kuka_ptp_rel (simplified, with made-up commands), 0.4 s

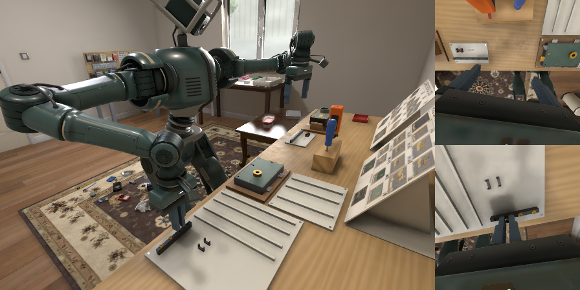R joints 94 83 -113 118 -99 73 -144, 348 -382 44, 0 0 -100, 1 -100 0, 8. L joints 88 54 -68 113 -82 110 -132, 401 237 246, -1 0 -100, -22 -98 0, 110. Torso joints 380. Base. Camera 699 -650 454, -57 71 -42, 79 61 -3

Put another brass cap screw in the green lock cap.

R: PTP_REL {A1 1.69, A2 -6.32, A3 4.50, A4 6.78, A5 2.48, A6 5.47, A7 12.35}
R: GRIP(0.0)
L: PTP_REL {A1 0.00, A2 -0.05, A3 -0.02, A4 -0.05, A5 -0.02, A6 0.01, A7 -0.01}
